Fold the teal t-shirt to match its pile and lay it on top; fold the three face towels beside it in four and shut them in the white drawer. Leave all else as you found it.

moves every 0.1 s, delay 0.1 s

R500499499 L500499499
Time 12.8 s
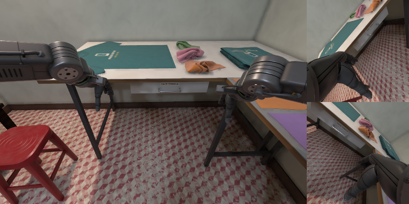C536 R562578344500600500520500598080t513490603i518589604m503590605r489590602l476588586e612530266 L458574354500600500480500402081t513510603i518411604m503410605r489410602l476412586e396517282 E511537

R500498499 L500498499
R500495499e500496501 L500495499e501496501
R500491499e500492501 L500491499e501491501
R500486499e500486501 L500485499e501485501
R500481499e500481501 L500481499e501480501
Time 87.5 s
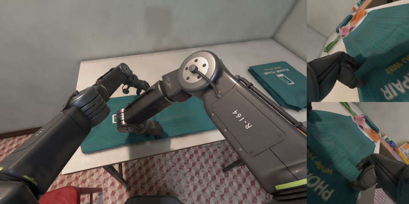C551 R500649324500600500596500528028t512516605i517558605m503557605r489550603l476575591e530554310 L489649379500600500402500479026t512483605i517445605m503445605r489448602l477448592e456580309 E500552

Rt500506500i500496500m500495500r500493499 Lt501492500i500506500m500504501r500505500l500506500
Rt500506500i500496500m500495500r500494499 L500501498t500492499i500506499m500504500r500505500l500506500
R501503500t500507499i500496500m500495500r500494500 Lt500492500i500506500m500505500r500505500l501506500
Rt500507499i500496500m500495500r500495500 L500502498t500492500i500506500m500505500r500505500
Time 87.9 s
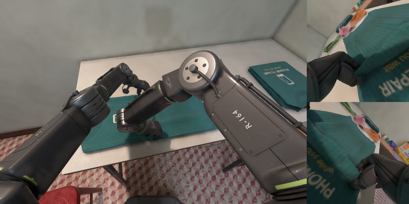C551 R500649324500600500596500528020t513519605i517554605m503551605r489543602l476575591e530554310 L489649379500600500402500479016t512478605i517450606m503450605r489454602l476456592e456579309 E500552

Ri500496500m500495500 Lt500496499i500506500m500505500r500506500
R500502499t500506500i500496500m500495500 Li500508499m500506500
Rt500506500i500495500m500495500 Li500508497m500506499
Rt500501500i500495500m500495500 Li500503499m500507499
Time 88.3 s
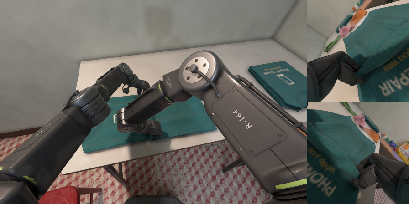C551 R501649324500600500596500528013t512522605i517549605m503546605r489539603l476575591e530554310 L489649379500600500402500479011t512478605i517455606m503455606r489460603l477460592e456579309 E500552

R500503499i500494500m500494500 L498501497t501491498i500502499m500501499
Ri500494499m500494499 Lt502479495i499508497m500503498
R500503499i500493498m500498499 L498502497t503469489i499514494m501506496
R500502499i500494498 Lt504465484i498517491m501508495
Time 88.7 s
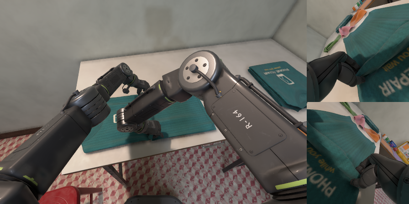C551 R500649324500600500596500528009t512521605i517544606m503541606r489538602l476575591e530554310 L489649379500600500402500479008t512477605i518457605m503457605r489461602l477460592e456579309 E500552

Lt505466484i499518491m501509495
R500502499
Rt501512497m501497499l500498501
R500503499t502524492i499491496m501494497
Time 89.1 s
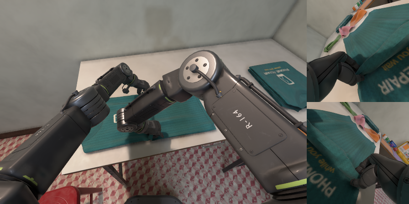C551 R501649324500600500596500528008t512520605i518541605m503541605r489538602l476575591e530554310 L489649379500600500402500479004t512474604i518457605m503457605r489460603l477460592e456580309 E500552

Rt504533486i498486493m501492495l501498501
Rt504533486i498485492m501492495 Lm501510495
hold
Rl500501500
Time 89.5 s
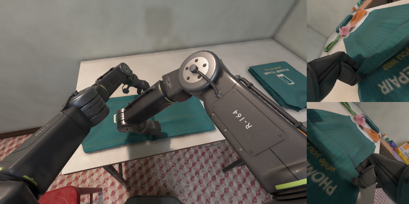C551 R500650324500600500596500528003t512524604i518540605m505540604r489538602l477573592e530554310 L489649379500600500402500479004t512474604i519457605m503457605r489460603l477460592e456580309 E500552

Rm498492496
hold
Ri498485493
Rt504532486m500491496
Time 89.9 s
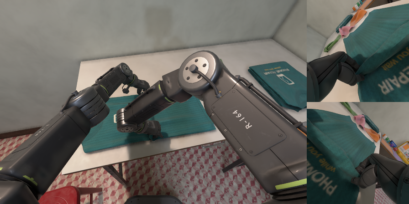C551 R500649324500600500596501528003t512525604i518541605m505540605r489539603l476574592e530554310 L489649379500600500402500479004t512474604i519457605m503458605r489460603l477460592e456580309 E500552

Ri498484492
Rm501490495
Rt505533485i499483491
Rm502490495
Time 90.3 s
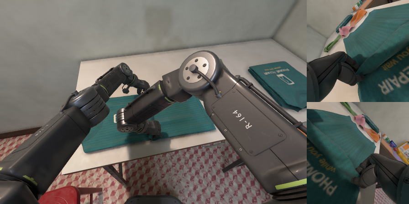C551 R500649324500600500596500528003t512525604i517541605m502540605r489538602l476574592e530554310 L489649379500600500402500479004t512474604i519457605m503458605r489460603l477460592e456580309 E500552

hold
Le507498500
hold
hold
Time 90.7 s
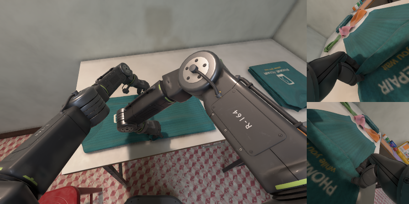C551 R500649324500600500596500528003t512525604i517540605m504540605r489538602l476574592e530554310 L489649379500600500402500479004t512474604i519457605m503458605r489460603l477460592e456579309 E500552

R501496499 L500495498e480508498
R501487499 L500487498
R500475499500499500500 L499476498500499500500
R500465499501498500500e500468499 L499465496t504467485i497519491
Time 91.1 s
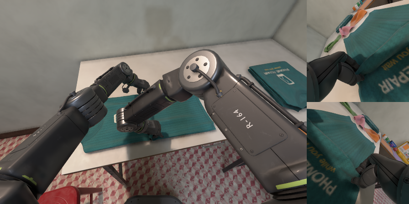C551 R500648324500600500596501528003t512525604i517540605m504540606r489539603l476574592e531553310 L489648379500600500402499479004t512473604i519457606m503458605r489460603l477460592e452581308 E500552

R500459498e500461497 L499458496
R501457498500497499500e500459495 L500456496500498499500
R501457498500497499500e501462494 L500456497m501511495
R501457499500497499500e503463493 L500456498500498500500t505466484i498520490
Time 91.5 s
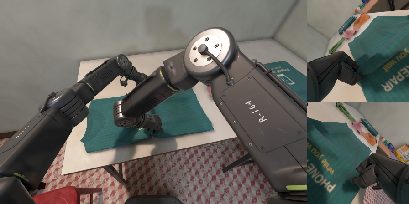C551 R500635323500600500595500530003t512525604i517541605m504540606r489539603l476574592e531540309 L489635378500600500402500478004t512473605i518457606m503458606r489460603l477460592e439580308 E500552

R501457499500497500500e505463492 L501456499
R502457499500496500500e506463490 L501457499500498500500
R503457499501496500500e508464489 L501456499
R503457500501495501500e509465488 L502456499
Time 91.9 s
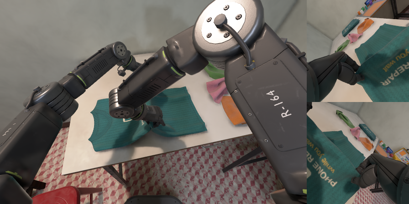C552 R501621323500600501594500534003t512525604i517541605m504540606r489539603l476574592e533527306 L489621378500600500403500476003t513474605i517457606m507458606r489460603l477460592e434575308 E500552

R504457501502495501500e512466488 L502457500500499500500
R505457501503494501500e514467487 L503457501500498500500
R507458502504493501500e517469486 L504457502
R508458502504493502500e519470485 L505457502500498500500
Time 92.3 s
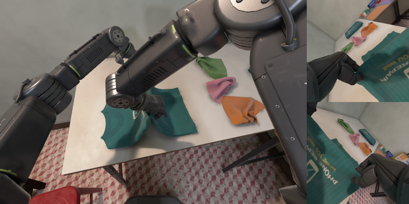C551 R502607324499600503592500540003t512525604i517541605m504540606r489539603l476574592e537515302 L489607379500600500403500474003t513474605i517457606m507458606r489460603l477460592e432568310 E500552

R508458503503493502500e521472485 L505457502500498500500e506472506
R508458503503492502500e522473484 L505457502500497500500e506469505
R509458504503492501500e519472481 L504458503500497500500e506466504
R510458505503492500500e514469474 L504458503500496499500e507469503
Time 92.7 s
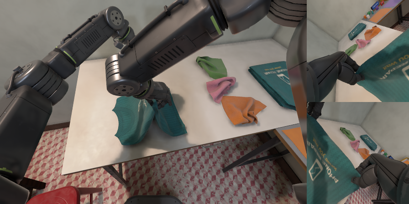C552 R504592325496600507588500547002t513525604i517541605m504540606r489539603l476574592e543504296 L491592380500600500404500472003t513474605i517457606m507458606r489460603l477460592e433559312 E500552

R511458505503492500500e509466468 L504458504500496498500e509473502
R512459506504492500500e507467465 L504459504501495498500
R513459507504491499500e512473469 L504459504501494497500
R515460508504491498500e518480475 L504460504502493497500
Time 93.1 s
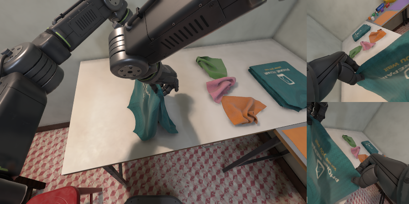C552 R507578328495599510583499556002t513525604i517541605m504540606r489539603l476574592e548493286 L492578382502600500406502467003t513474605i517457606m507458606r489460603l477460592e435550312 E500552

R517461509504489497500 L504461504502492496500
R519463509505488497500 L504462504502491496500
R522465509505487496500 L503464502503488495500
R524467509505487495500 L502467499503486494500
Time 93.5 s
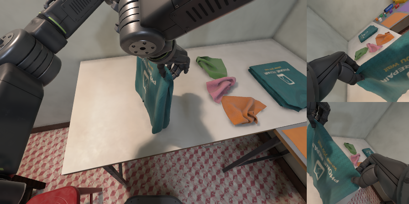C551 R512565331496599514575494565002t513525604i517541605m504540606r489539603l476574592e555487278 L493565384506600502409506459003t512473605i517457606m507458606r489460603l477460592e436543312 E500552

R527470510504486494500 L499469496504484494500
R528473511504486494500 L497473494504483494500
R529476513504486494500 L495476492504482494500e474491492
R529479514504487493500e533504493 L494479490505481494500
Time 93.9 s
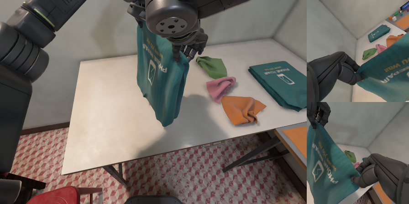C551 R521555335499598518563486576002t514526604i517541605m504540606r489539603l476574592e567485273 L493554384511599508418514444003t512473605i517457606m507458606r489460603l477460592e431540311 E500552

R528482515505488493500 L494482488505481494500
R526484516505488492500 L494485486505481495500
R525486517505489493500 L495486484505481495500t505466484
R524488517504489493500e526511500 L496488483505481496500
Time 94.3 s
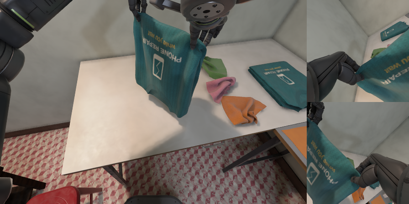C551 R531548341504597523550478584002t514526604i517542605m504540606r489539603l476574592e577486270 L491548381515597517434522428003t512473605i517457606m507458606r489460603l477460592e421538307 E500552

R523489518505489493500e528515504 L498489482505481496500
R521491518505490493500e525516505 L499491482505482496500
R518493516505491494500e520514505 L500493484505484497500
R513495512504494495500m501489494e515512505 L500494487504487497500
